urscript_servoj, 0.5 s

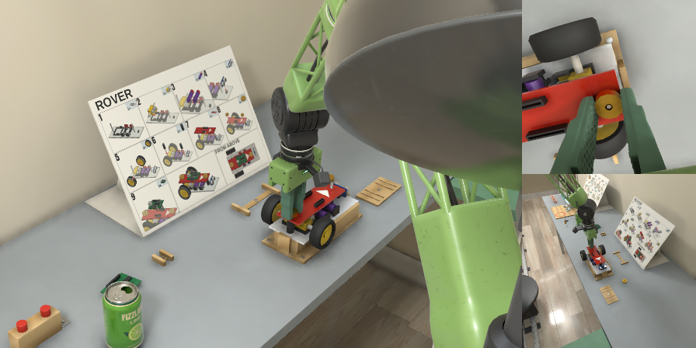R joints 0 37 108 0 35 -31, 813 -2 885, 0 0 -100, -52 86 0, 24. Torso joints 570. Base. Camera -384 533 1794, 79 -31 -53, -34 -94 4
servoj([0.0022, 0.6399, 1.8865, 0.0003, 0.6156, -0.5436])
rq_move(196)
set_torso([0.570])
set_base([0.000, 0.000, 0.0000])

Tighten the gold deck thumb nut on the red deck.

servoj([0.0023, 0.6400, 1.8866, 0.0009, 0.6151, 0.2871])
rq_move(254)
set_base([0.000, 0.000, 0.0001])
